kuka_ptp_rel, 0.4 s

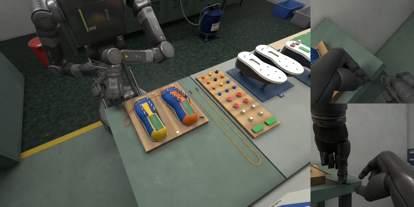R joints -7 18 -52 119 -91 -72 119, 376 -106 16, 90 6 -43, 38 -61 70, 4, tips 15 33 124, 16 60 125, 6 44 74, -10 40 66, -21 39 60. L joints 53 10 -66 109 22 -90 58, 427 -83 16, -3 -9 -100, -95 32 0, 0, tips 8 -42 125, 17 -47 124, 6 -45 65, -10 -42 59, -22 -41 53. Torso joints 238. Base. Camera 931 -78 604, -56 23 -80, 43 90 -4

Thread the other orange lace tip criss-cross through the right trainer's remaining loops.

R: PTP_REL {A1 3.95, A2 -11.23, A3 1.58, A4 -10.53, A5 -4.40, A6 -7.06, A7 -0.64}
R: GRIP(4.4)
L: PTP_REL {A1 0.01, A2 -0.05, A3 -0.02, A4 -0.03, A5 -0.03, A6 -0.04, A7 0.01}
